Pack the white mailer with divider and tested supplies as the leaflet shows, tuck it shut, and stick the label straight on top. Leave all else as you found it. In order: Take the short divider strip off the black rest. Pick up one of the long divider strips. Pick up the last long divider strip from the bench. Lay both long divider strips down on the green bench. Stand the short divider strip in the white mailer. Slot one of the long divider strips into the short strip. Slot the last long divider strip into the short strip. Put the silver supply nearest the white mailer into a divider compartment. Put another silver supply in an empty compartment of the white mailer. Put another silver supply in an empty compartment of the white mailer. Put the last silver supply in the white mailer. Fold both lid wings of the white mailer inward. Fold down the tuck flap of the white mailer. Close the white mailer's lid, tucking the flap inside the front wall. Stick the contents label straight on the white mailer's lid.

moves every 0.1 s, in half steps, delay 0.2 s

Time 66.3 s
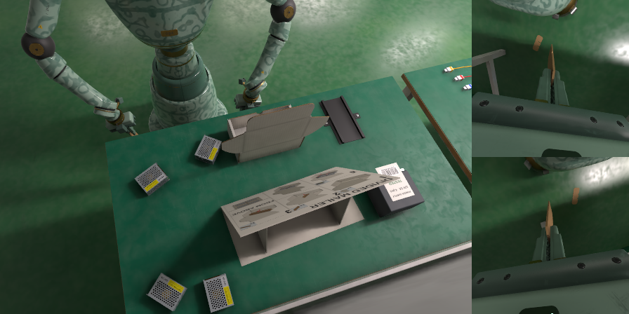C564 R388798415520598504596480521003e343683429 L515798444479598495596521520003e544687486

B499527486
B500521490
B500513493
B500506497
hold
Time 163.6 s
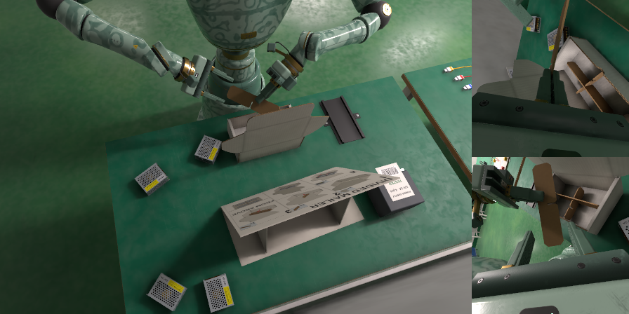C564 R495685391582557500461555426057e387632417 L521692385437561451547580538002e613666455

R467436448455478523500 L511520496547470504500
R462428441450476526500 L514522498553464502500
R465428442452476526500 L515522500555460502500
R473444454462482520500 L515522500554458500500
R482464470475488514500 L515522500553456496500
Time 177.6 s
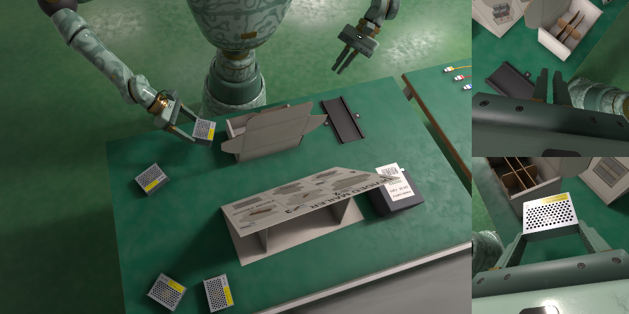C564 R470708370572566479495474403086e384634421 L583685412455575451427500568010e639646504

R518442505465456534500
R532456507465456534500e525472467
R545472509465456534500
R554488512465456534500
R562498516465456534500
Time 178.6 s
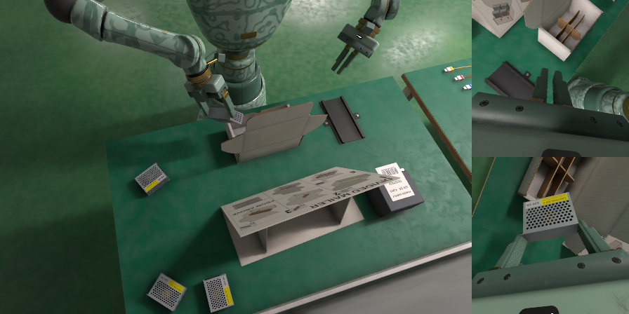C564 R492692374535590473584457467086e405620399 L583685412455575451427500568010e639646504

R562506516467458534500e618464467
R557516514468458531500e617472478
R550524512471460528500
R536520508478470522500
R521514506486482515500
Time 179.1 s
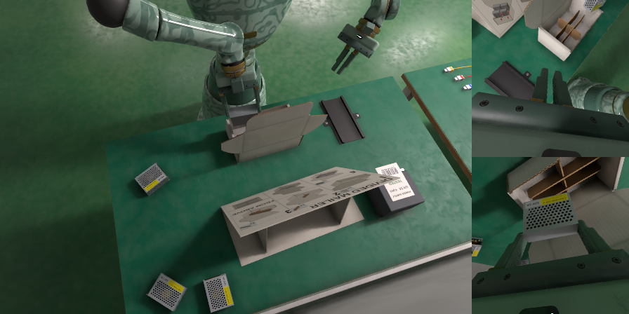C564 R508694377520587456598485515086e436611389 L583685412455575451427500568010e639646504

R508508504494492506500
hold
R500498500500500500500
R501498502
hold
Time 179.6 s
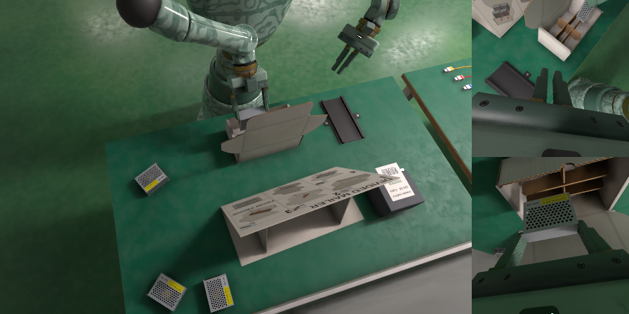C564 R514698378517584449595500532086e449610388 L583685412455575451427500568010e639647504

R500498500
R500498487
R504500474
R508502453498502501500
R510504440498504501500
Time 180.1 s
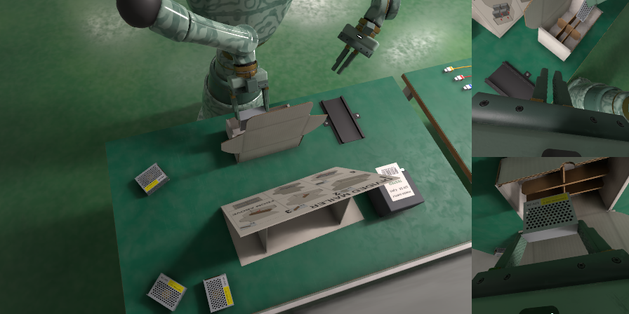C564 R514698376517584449595500532086e449610388 L583685412455575451427500568010e639647504

R509516449
R506528465
R501540483
R501548496
R501550502
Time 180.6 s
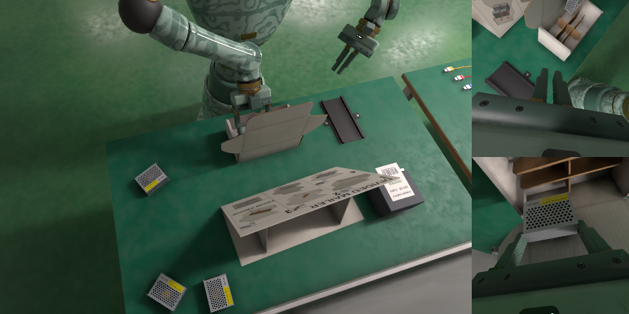C564 R516702364516584448595500530086e450614387 L583685412455575451427500568010e639647504

R503544503
R501536504
R501532502
R499528503
R498524501
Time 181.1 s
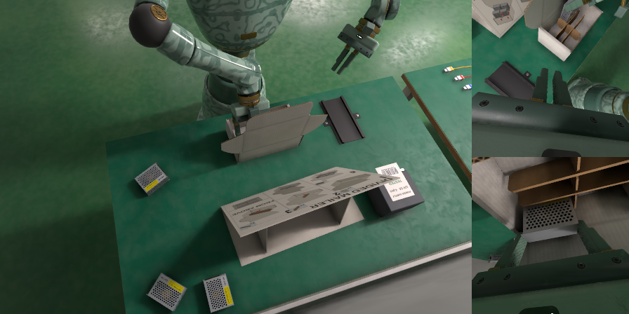C564 R516714364516584448595501530086e452623387 L583685412455575451427500568010e639647504

R498516501
R499510503
hold
hold
R500498500500500500500
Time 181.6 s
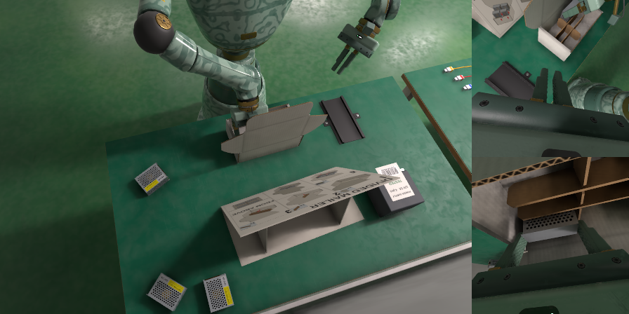C564 R516720364516584447595500530086e453628387 L583685412455575451427500568010e639647504

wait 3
R498500501500500500510
R498500501500500500503
R498496501
R498490501
R499478503
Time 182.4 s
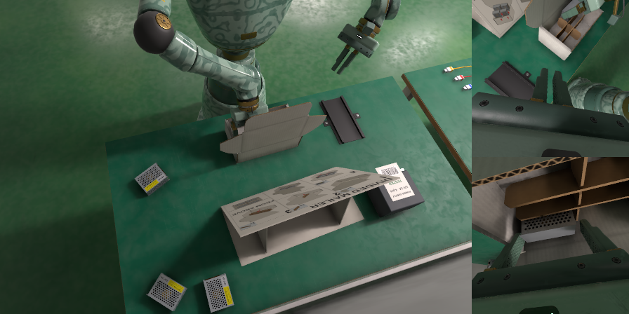C564 R516720364516584448595500530092e453628387 L583685412455574451427500568010e639647504

R498456507
R491442511501504497500
R480444515506510492500
R466458511510518484507
R449484504517530474500
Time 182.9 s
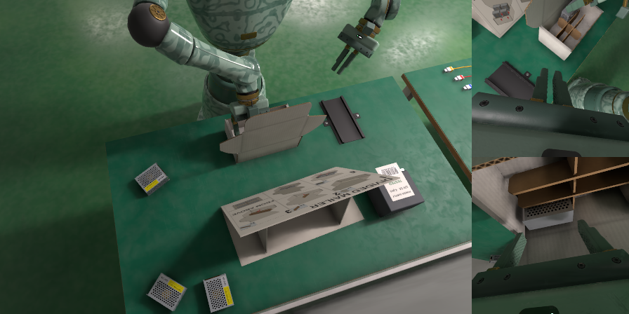C564 R515712365516584448596499529089e451621386 L583685412455574451427500568010e639647504

R437506499521540466504
R432518496524544463500
R431520494523544461504
R429520493523544459500
R428518491525544459500
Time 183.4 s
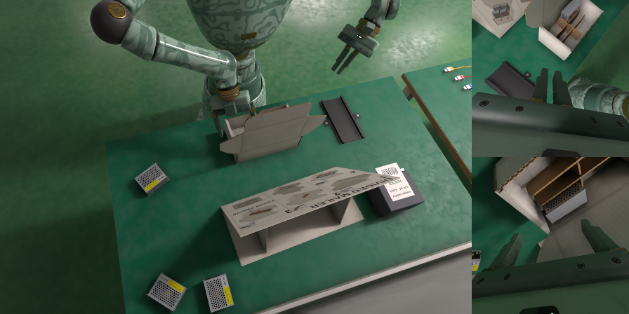C564 R502708366524586455596472498100e428624389 L583685412454574451427500568010e639647504

R429514487525544461500
R430510484523544461500
R430508484523544461500
R429508482523544461500
R429508480523544459500
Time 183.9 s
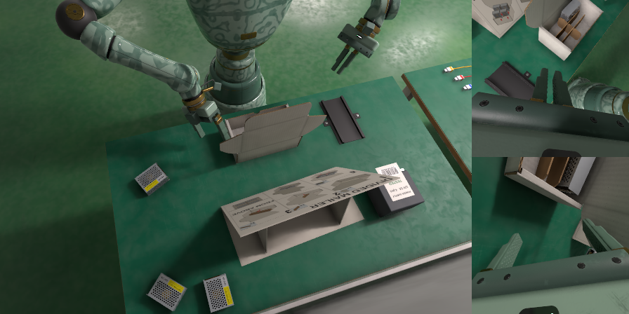C564 R483713364538583460569445452104e401634403 L583685412454574451427500568010e639647504

R429508482523544459500
R428506483525544461500
R429506482523544461500
R434506483522542464500
R441506485521536466500e485478513
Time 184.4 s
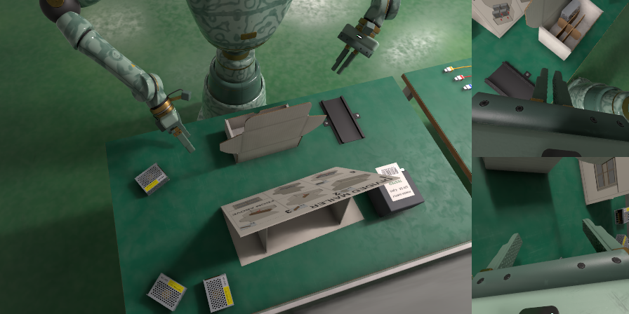C564 R462715359553574458513444418104e385635420 L583685412455574451427500568010e639647504

R454502487515528474500e494480506
R469502487509520482500e493500511 Le501502502
R475506493508516487500e490518520 Le498502501
R475504495510514486500
R474502496510514484500
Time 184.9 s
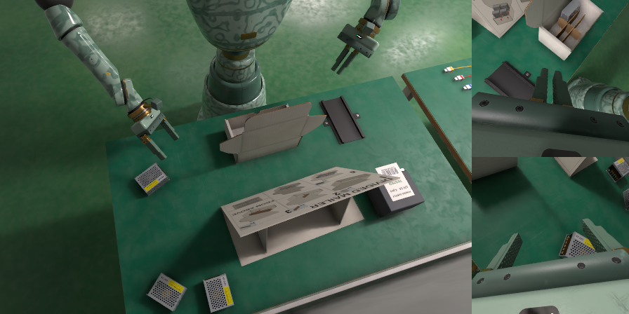C564 R450716356557567451478456413104e382633423 L583685412455574451427500568010e639647504

R473502494508514485500
R464504492510522480500e492514521
R454504487515530474500e492510521
R443504485518534469500e491512524
R436506484521538466500
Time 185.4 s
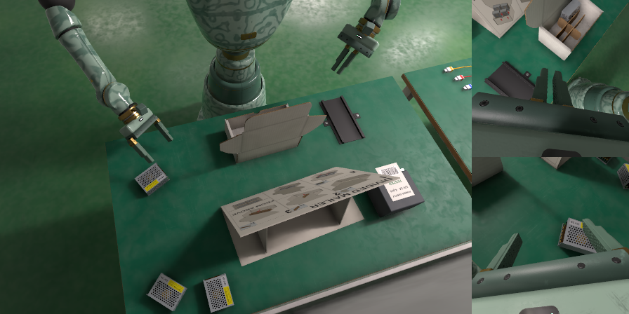C564 R442717354558563448459468415104e380638430 L583685412455575451427500568010e639647504

R438506484519538467500
R452504488513530475500
R470502493508518485500
R486500496504508492500
hold
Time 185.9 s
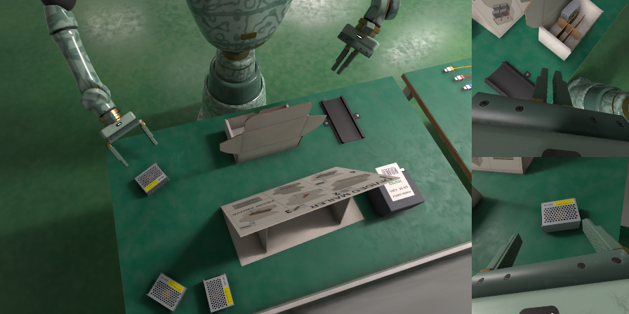C564 R427718350557555439429497430104e378641435 L583685412455575451427500568010e639647504

hold
R505510494
R508520487
R514534477
R518544469501498502500
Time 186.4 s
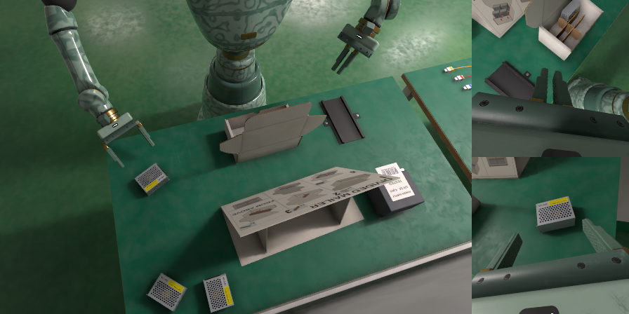C564 R425719349557554438426500432104e378642435 L583685412455575451427500568010e639647504

R519542469
R521534473
R517524480
R511514488
R505506494
